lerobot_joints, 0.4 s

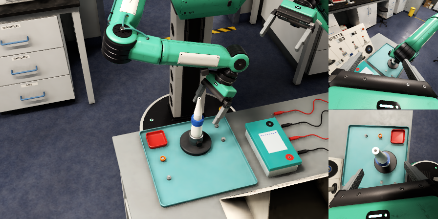R joints 88 22 -103 107 -108 104 158, 528 -113 171, 16 -45 -88, -95 -32 -1, 110. L joints 47 38 -24 135 -114 80 15, 512 107 422, 54 -68 -49, -79 -61 -3, 110. Torso joints 699. Camera 1448 -444 1191, -67 14 -73, 20 98 0
{"right_j1.pos": 87.6, "right_j2.pos": 21.7, "right_j3.pos": -102.9, "right_j4.pos": 107.2, "right_j5.pos": -107.7, "right_j6.pos": 103.6, "right_j7.pos": 158.0, "right_grip.pos": 100, "left_j1.pos": 47.2, "left_j2.pos": 37.9, "left_j3.pos": -23.9, "left_j4.pos": 135.2, "left_j5.pos": -114.1, "left_j6.pos": 79.8, "left_j7.pos": 14.9, "left_grip.pos": 100, "t1.pos": 699.2}

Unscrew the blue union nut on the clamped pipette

{"right_j1.pos": 87.1, "right_j2.pos": 22.6, "right_j3.pos": -103.4, "right_j4.pos": 107.1, "right_j5.pos": -108.6, "right_j6.pos": 102.8, "right_j7.pos": 157.1, "right_grip.pos": 65, "left_j1.pos": 47.2, "left_j2.pos": 37.9, "left_j3.pos": -24.0, "left_j4.pos": 135.2, "left_j5.pos": -114.2, "left_j6.pos": 79.8, "left_j7.pos": 14.9, "left_grip.pos": 100, "t1.pos": 699.2}
